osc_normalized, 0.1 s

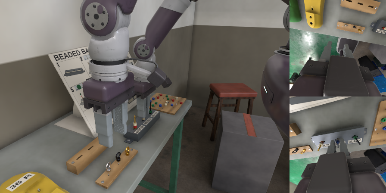R 489 -3 61, 1 0 -100, 0 -100 0, 18. L 416 270 159, 1 0 -100, 0 -100 0, 40. Base. Camera 206 540 389, 42 -82 -40, -89 -46 1

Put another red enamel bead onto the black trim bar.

[-0.001, 0.002, 0.077, 0.000, 0.000, 0.000, 0.62, 0.000, 0.000, 0.000, 0.000, 0.000, 0.000, 0.15, 0.000, 0.000, 0.000]
